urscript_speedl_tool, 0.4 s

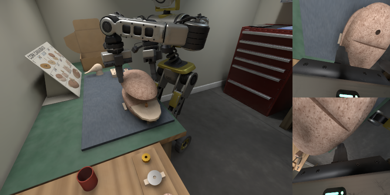R 21 256 574, 7 97 -25, 27 22 94, 0. L -126 242 536, 0 100 0, 92 0 39, 0. Base. Camera 1197, -3 54 84, 100 6 0

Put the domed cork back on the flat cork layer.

speedl(in_tool([0.002, 0.001, -0.002, -0.03, -0.04, 0.00]), a=5) # right
rq_move(255) # right
speedl(in_tool([0.003, 0.001, 0.007, -0.06, 0.00, 0.00]), a=5) # left
rq_move(255) # left
set_base([0.000, 0.000, 0.000])
